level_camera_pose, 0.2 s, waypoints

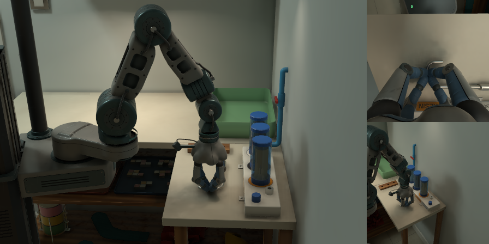R 58 792 1325, 0 100 -1, 77 0 64, 5, tips 0 -12 154, 11 0 154, 0 12 154, -11 0 154. Base. Camera 812, -1 40 92, 100 3 0
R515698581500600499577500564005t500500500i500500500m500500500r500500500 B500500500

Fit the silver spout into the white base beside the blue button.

R515692579504600498575499566000t500517489i472500479m500472479r528500479
